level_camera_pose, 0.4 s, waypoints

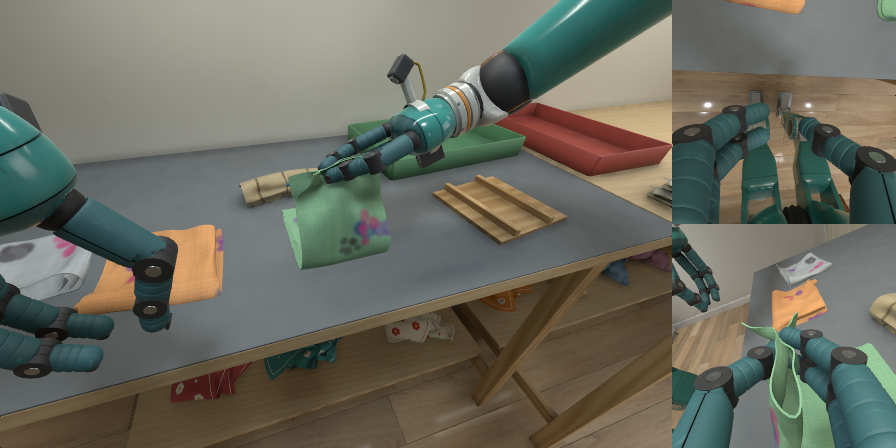R 1 157 303, -88 35 -31, -21 29 93, 0, tips 0 -6 146, 12 4 148, -12 4 147. L -144 165 102, 17 98 5, 94 -18 30, 24, tips 0 21 145, 12 -20 147, -12 -20 146. Base. Head -15 38. Camera 274, 0 62 79, 100 0 0
R500539326412535469479529593000t500500500i500500500m500500500 L464541276517598505594482530024t500500500i500500500m500500500 B500500500 E500500

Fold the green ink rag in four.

R499543332411534468485544589000t500524486i500479489m500481490
